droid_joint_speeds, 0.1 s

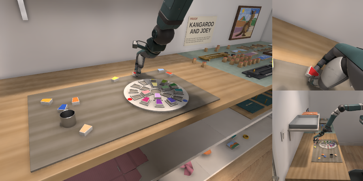R joints 4 85 68 -13 22, 734 -22 27, 12 22 -97, 93 -37 3, 6, tips 16 32 124, 15 63 126, 7 44 67. Torso joints 859. Base. Camera 134 352 318, 74 -46 -48, -51 -86 4

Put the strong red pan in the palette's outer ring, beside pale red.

[-0.07, -0.36, 0.56, -0.18, -0.07, 1.00, 0.000, 0.000, 0.000, 0.000, 0.000, 0.000, 0.000, 0.000, 0.000, 0.000, 0.000, 0.000, 0.00]
